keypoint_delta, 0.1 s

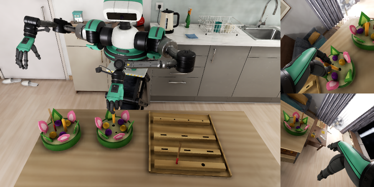R -593 538 987, 0 100 0, -26 0 -97, 96, tips 15 -12 123, 21 106 124, 4 106 125, -13 107 122, -28 104 102. L -116 652 733, 0 100 -1, 16 1 99, 5, tips 15 -37 124, 24 -53 125, 7 -59 125, -10 -43 56, -22 -42 51. Base. Camera 1630, 2 60 80, 100 -3 0

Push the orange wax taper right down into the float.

R501500500 L498512501499501495501501504t499494498i499500500m500506498r500500501l501501501 B500500500
